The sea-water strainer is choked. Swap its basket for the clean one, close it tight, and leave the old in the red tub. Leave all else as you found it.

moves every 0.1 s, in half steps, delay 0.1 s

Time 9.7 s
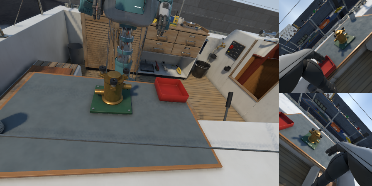C539 R450540445500600500503500400096t515488623i521606624m504606625e415544506 L534544450500600500497500600096t515512623i521394624m504394625e554547521

hold
B501499503
B504497511
B509493522
B514490534
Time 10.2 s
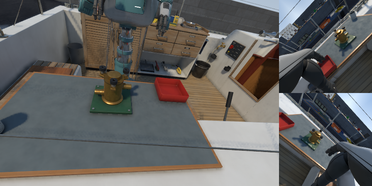C539 R452540444500600500505500400096t515488623i521606624m504606625e415543504 L535544450500600500495500600096t515512623i521394624m504394625e554547521

B518487544
B521485553
B524483560
B527481566
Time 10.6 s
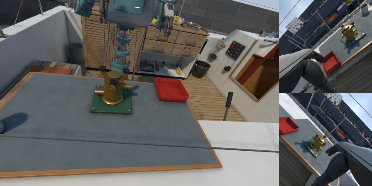C539 R461540431500600500519500402096t515488623i521606624m504606625e415543487 L542544449500600500481500598096t515512623i521394624m504394625e551547523

B529480571
B530479575
B531479576
B531479576
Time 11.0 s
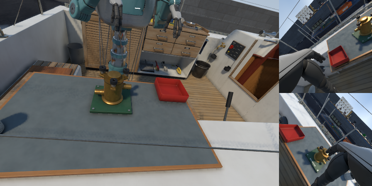C539 R478540414500600500541500409096t515488623i521606624m504606625e421543460 L553544450500600500459500591096t515512623i521394624m504394625e545547524

B530479575
B528480571
B526482566
B524484559
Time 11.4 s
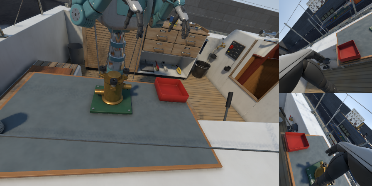C539 R499540401500600501560500420096t515488623i521606624m504606625e433543432 L564544454500600500440500580096t515512623i521394624m504394625e539547524

B521485551
B517488542
B513491533
B509493522
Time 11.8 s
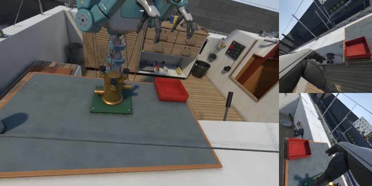C539 R514540395500600501572500430096t515488623i521606624m504606625e446543415 L570544457500600500428500570096t515512623i521394624m504394625e535547523

B504496511
hold
hold
hold
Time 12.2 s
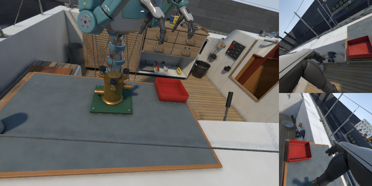C539 R517540395500600501574500433096t515488623i521606624m504606625e449543411 L572544458500600500426500568096t515512623i521394624m504394625e534547522

hold
hold
hold
hold
hold
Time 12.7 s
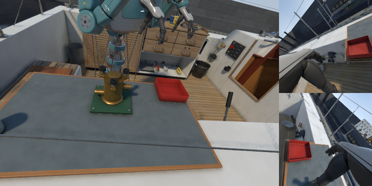C539 R517540395500600501574500433096t515488623i521606624m504606625e449544411 L572544458500600500426500568096t515512623i521394624m504394625e534547522

Ri501500500
Ri502500500m501500500
Rm502500500
Rm502500500
Ri501500500
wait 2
R500500498
R493502493500502500500
R484508482t500502501i500494501m500497500
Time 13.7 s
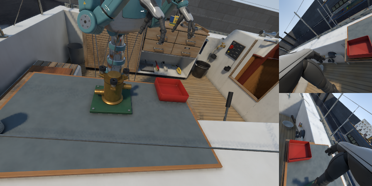C539 R517540395500600501574500433096t515488623i524605624m506606625e449543411 L572544458500600500426500568096t515512623i521394624m504394625e534547522

R465532460500506500500t500508501i500489501m500492500
R448556442500514500500t500512501i500486500m500488500
R439568433498534500500t500513501i500488500m500488500
R441568431498556500500i500488500m500488500
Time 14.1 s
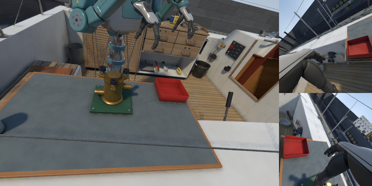C539 R510546387500600501570501429087t515494624i524594625m506598625e438544412 L572544458500600500426500568096t515512623i521394624m504394625e534547522

R446562436498572500500i500487500m500488500
R453556445500574500500t500503498i500488500m500488500
R467544462500556500500t500507499i500495500m500488500
R481532478498534500500t500510500i500495500m500495500
